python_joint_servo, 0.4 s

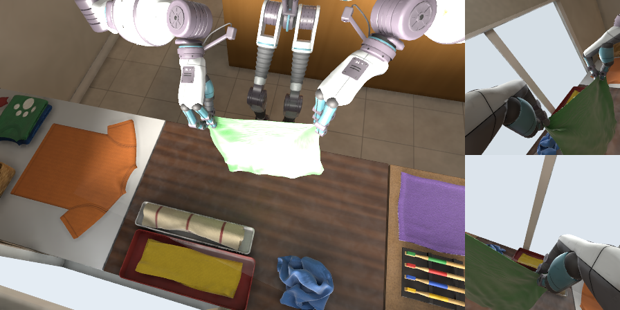R joints 110 49 -66 122 57 -83 77, 711 -97 1153, 14 24 -96, 99 -7 12, 0, tips 20 50 153, 32 61 154, 6 61 155. L joints 144 63 -97 119 79 -55 38, 706 181 1236, 24 -11 -96, -86 44 -26, 0, tips 14 -57 150, 30 -55 152, 7 -67 157. Torso joints 435. Base. Camera 1101 118 1812, -42 -17 -89, -26 96 -7
right.servo_j([1.925, 0.863, -1.160, 2.137, 0.987, -1.447, 1.349])
right.gripper.move(0.000)
right.move_thumb(0.020, 0.050, 0.153)
right.move_index(0.032, 0.061, 0.154)
right.move_middle(0.006, 0.061, 0.155)
left.servo_j([2.508, 1.099, -1.689, 2.085, 1.370, -0.954, 0.661])
left.gripper.move(0.000)
left.move_thumb(0.014, -0.057, 0.150)
left.move_index(0.030, -0.055, 0.152)
left.move_middle(0.007, -0.067, 0.157)
torso.move(0.435)
base.move(0.000, 0.000, 0.000)

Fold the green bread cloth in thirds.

right.servo_j([2.003, 0.868, -1.183, 2.164, 1.043, -1.587, 1.235])
right.move_thumb(0.025, 0.080, 0.140)
right.move_index(0.028, 0.041, 0.144)
right.move_middle(0.007, 0.050, 0.149)
left.servo_j([2.467, 1.126, -1.718, 2.165, 1.315, -0.916, 0.704])
left.move_thumb(0.024, -0.080, 0.141)
left.move_index(0.028, -0.041, 0.145)
left.move_middle(0.007, -0.051, 0.149)
